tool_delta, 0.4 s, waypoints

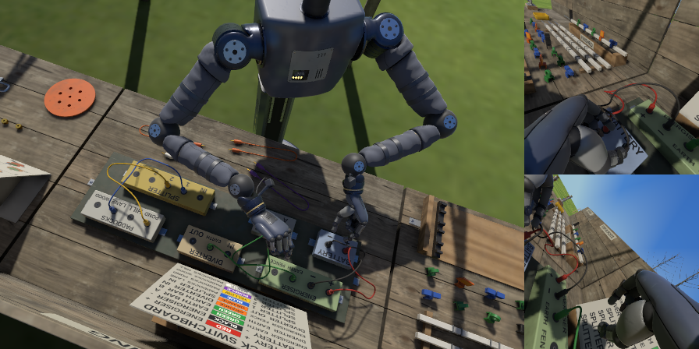R 133 902 181, 19 70 -69, 70 -59 -41, 16, tips 15 25 125, 15 69 125, 7 43 74, -10 40 66, -21 39 60. L 335 957 258, -47 70 -54, -77 -4 63, 16, tips 15 -25 124, 15 -69 125, 7 -43 74, -10 -40 66, -22 -39 60. Base. Camera 1081, 8 90 43, 100 -9 0

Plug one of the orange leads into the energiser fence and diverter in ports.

R474530448496496497501t500499500m500500500r500500500l500500500 L544502456500500500501t500501500i499500500m500500500r500500500l500500500
